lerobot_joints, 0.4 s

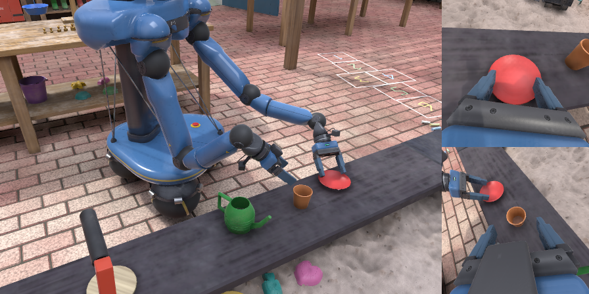R joints 23 15 118 33 -96 -32, 585 -296 155, 67 30 -68, 41 -91 0, 87. L joints -14 44 44 43 -55 119, 747 -82 38, 40 -68 -61, -86 -50 -1, 80. Torso joints 41. Camera 641 -1263 849, -24 81 -53, 96 29 1
{"right_j1.pos": 22.6, "right_j2.pos": 15.1, "right_j3.pos": 118.5, "right_j4.pos": 32.6, "right_j5.pos": -96.2, "right_j6.pos": -31.8, "right_grip.pos": 93, "left_j1.pos": -14.2, "left_j2.pos": 44.1, "left_j3.pos": 44.3, "left_j4.pos": 43.4, "left_j5.pos": -54.8, "left_j6.pos": 119.2, "left_grip.pos": 85, "t1.pos": 40.8}

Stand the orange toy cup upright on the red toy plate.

{"right_j1.pos": 21.8, "right_j2.pos": 15.0, "right_j3.pos": 116.4, "right_j4.pos": 31.9, "right_j5.pos": -94.1, "right_j6.pos": -32.4, "right_grip.pos": 93, "left_j1.pos": -14.2, "left_j2.pos": 44.3, "left_j3.pos": 43.3, "left_j4.pos": 43.4, "left_j5.pos": -54.7, "left_j6.pos": 119.0, "left_grip.pos": 85, "t1.pos": 40.5}
